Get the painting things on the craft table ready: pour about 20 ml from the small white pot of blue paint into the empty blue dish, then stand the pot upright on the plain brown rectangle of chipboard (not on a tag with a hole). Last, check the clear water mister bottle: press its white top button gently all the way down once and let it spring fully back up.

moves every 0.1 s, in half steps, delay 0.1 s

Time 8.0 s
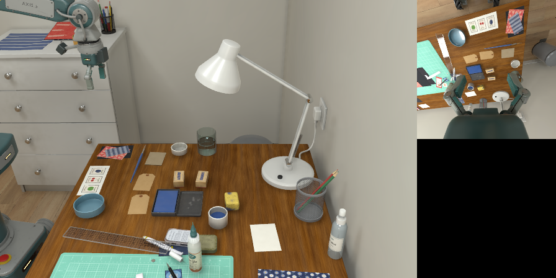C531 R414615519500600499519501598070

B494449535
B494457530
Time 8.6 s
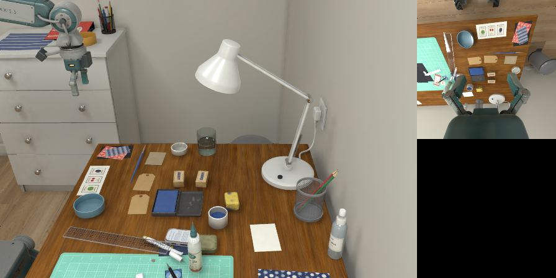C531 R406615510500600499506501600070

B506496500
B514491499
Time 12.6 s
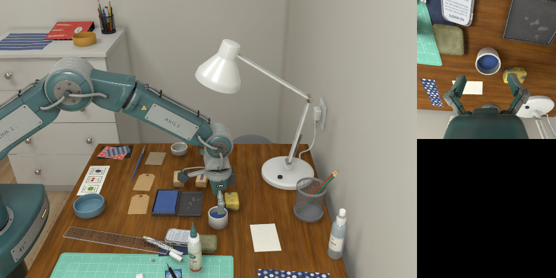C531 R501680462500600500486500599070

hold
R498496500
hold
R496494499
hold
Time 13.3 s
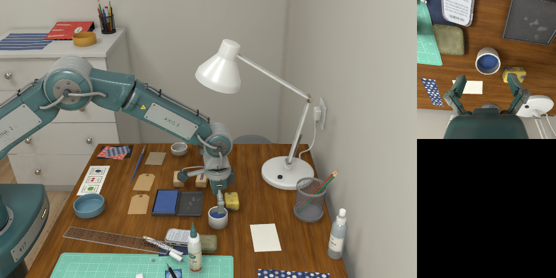C531 R500680462500600500486500599070

hold
hold
R500514500
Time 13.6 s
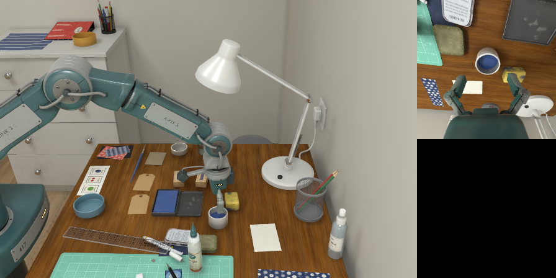C531 R500680462500600500486500599070

R500534502
R498552502
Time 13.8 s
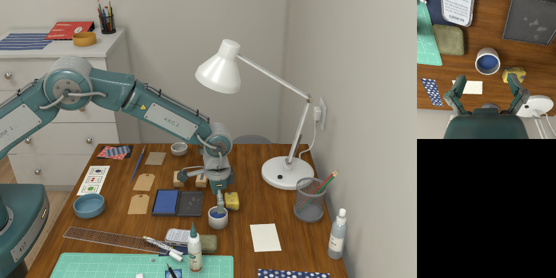C531 R500681462500600500486500599070

R498558502
R498552502
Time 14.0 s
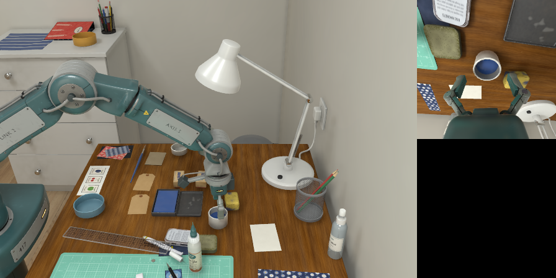C531 R500687463500600500486500599070

R498538500
R498518498
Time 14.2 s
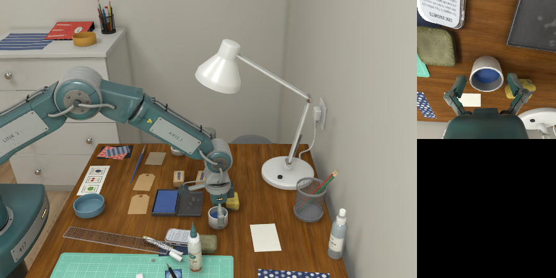C531 R500693463500600500486500599070

hold
hold
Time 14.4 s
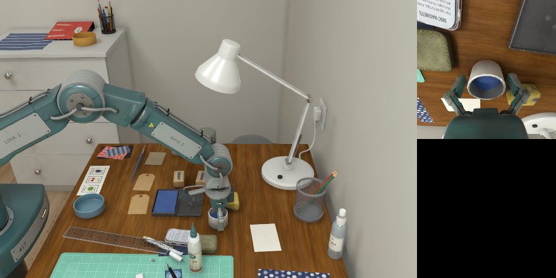C531 R500696463500600500486500599070

R498496500500500500479
hold
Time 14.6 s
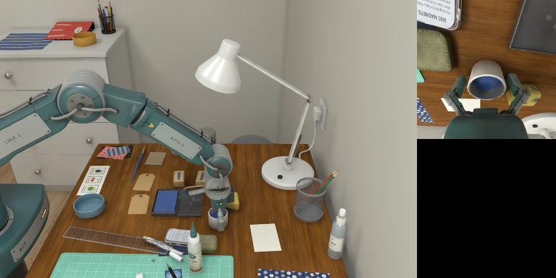C531 R500696463500600500486500599070

hold
hold
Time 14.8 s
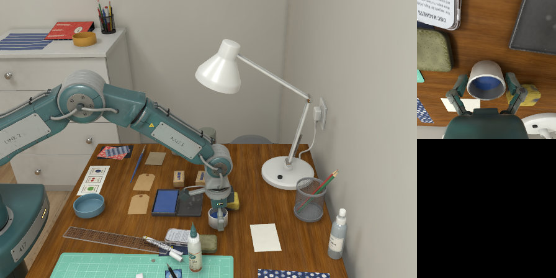C531 R500696463500600500486500599059

hold
hold
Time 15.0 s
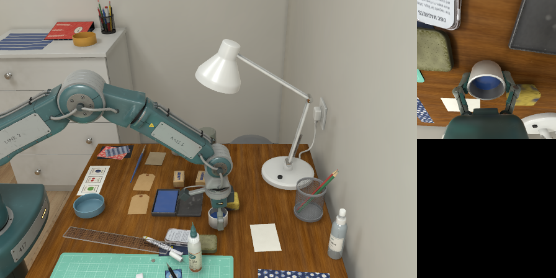C531 R500696463500600500486500599053

R498498498500500500494
hold
hold
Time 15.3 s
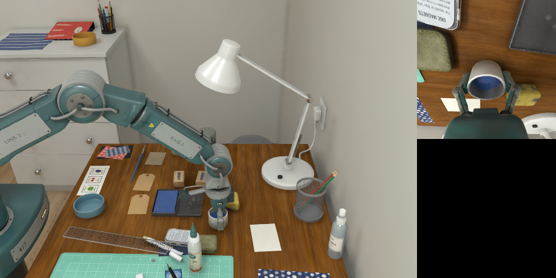C531 R500696463500600500486500599053

hold
hold
R498476500
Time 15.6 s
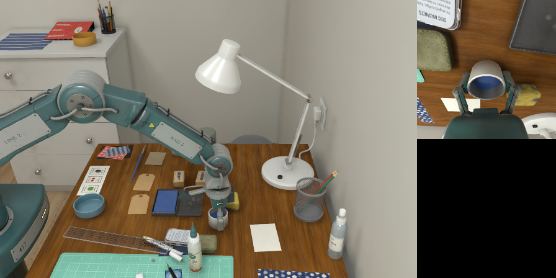C531 R500696463500600500486500599053

R494452499
R477430503
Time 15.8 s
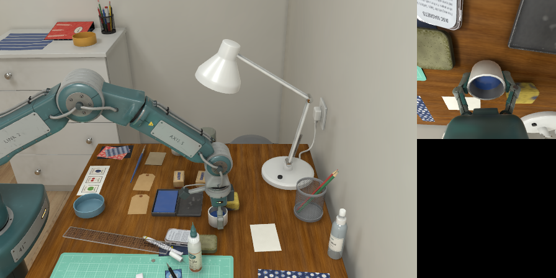C531 R500693463500600500486500599053

R452424506501500504500
R424446512501500506500
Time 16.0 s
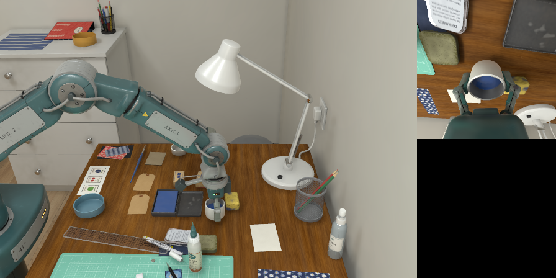C531 R497686464500600500486500599053

R402476515499500506500
R392494517498500508500
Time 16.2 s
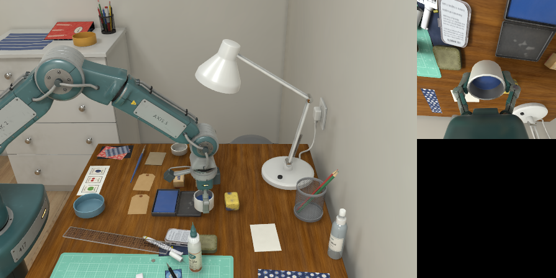C531 R488681465498600500487500599053

R392496517500500508500
R392498515500500508500
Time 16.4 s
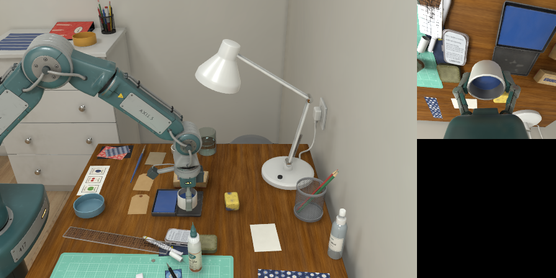C531 R477681467495600499486500599053

R392496517498500508500
R392496517498500508500
